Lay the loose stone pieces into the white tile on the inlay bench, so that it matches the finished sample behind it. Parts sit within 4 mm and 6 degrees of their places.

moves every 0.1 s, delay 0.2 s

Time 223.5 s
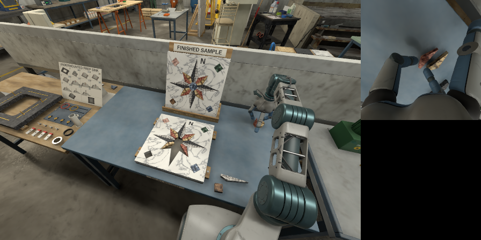C547 R624659399499600499589500454025t500478658i624500638m500522657r376500638e598590333

R501504502
hold
hold
hold
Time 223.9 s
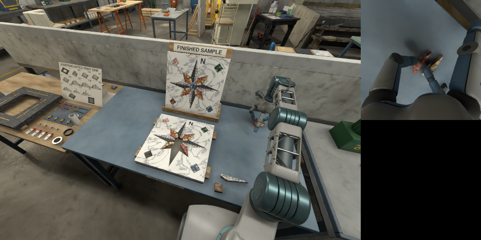C547 R627663402499600500587501450025t500478658i624500638m500522657r376500638e599596336

R500506501500500499500
R499512501
R499511500
R500507500
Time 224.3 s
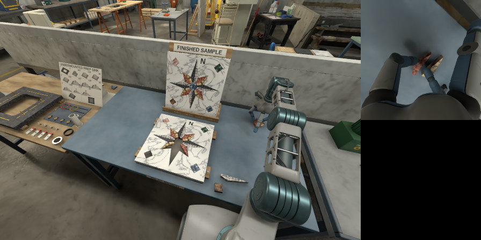C547 R627665402500600500587500450025t500478658i624500638m500522657r376500638e598596336

R501503500
R501502500m500501501
hold
Rm500503502
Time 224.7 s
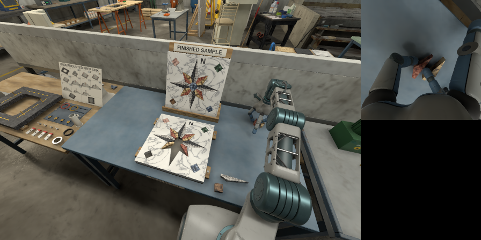C547 R627667402500600500587500450024t500478658i624500638m500520656r376500638e598597336

Rt500505500m500498502
Rm500497501
Rt500506500m500496501
Rt500506500m500495500
Rt500506500m500495500
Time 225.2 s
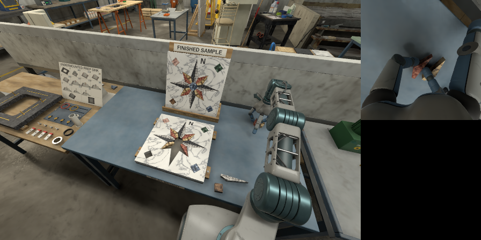C547 R627668402500600500587500450017t500482658i624500638m500518658r376500638e598597336

Rt500502499m500496498
Rt500505496i498500502m500491494r504500504
Rt500508494i494500505m500486491r507500506
Rt500509495i493500506m500485492
R499498500i493500506r507500505
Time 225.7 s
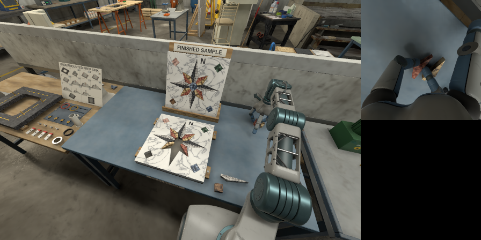C547 R627668402500600500587500450013t500484658i623500639m500516658r377500639e598597336

R499497500i493500505r507500505
R500494500i493500505r507500505
R500490500t500509495i493500505r507500505
R499481499i493500505m500485492r507500505
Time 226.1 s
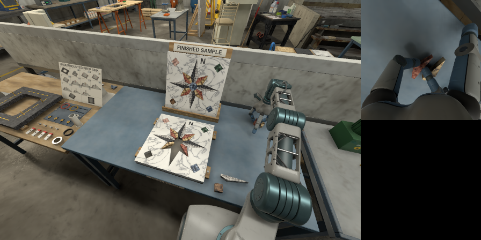C547 R626667402500600500587500450011t500485657i616500645m500515657r385500645e598597336

R494474498500497500500i493500505r507500504
R480474492500491500500t500509496i496500503r507500504e495475487
R466479486500484500500i499500500r506500503
R457486480500480500500i503500498r506500503
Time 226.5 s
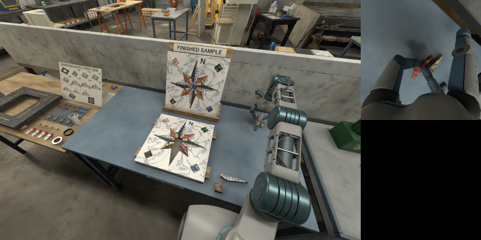C547 R626661402500600500587500450011t500485657i608500651m500515657r392500651e597594335

R452494479500478500500r506500503
R451498478499477500500
R452499476499477501500
R452500476500478501500
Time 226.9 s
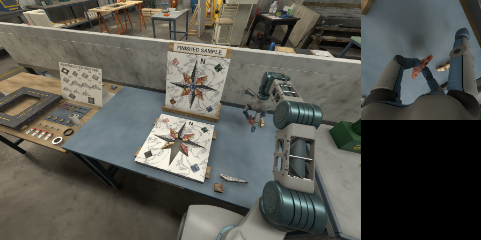C547 R608654395501600501597499478011t500485657i608500651m500515657r400500655e591578325

R452500476500479501500
R452499475499479500500
R453499475499478500500e485491481
R453499476499478501500e486492482
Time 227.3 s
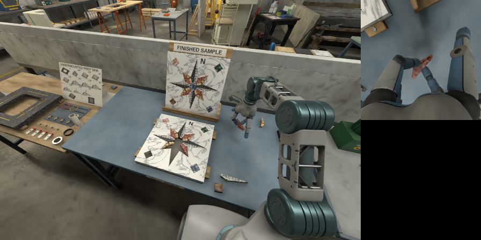C547 R587654385500600501599499511011t500485657i608500651m500515657r403500656e584569315

R453500476499479501500
R452500476499479500500
R452500476500478500500
R452499477500478500500
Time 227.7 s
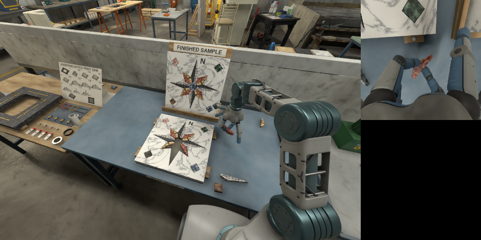C547 R566653374500600500590500543011t500485657i608500651m500515657r403500656e576564307

R452499478499478500500
R451500478499477500500
R451500479499477501500
R450500481499477501500
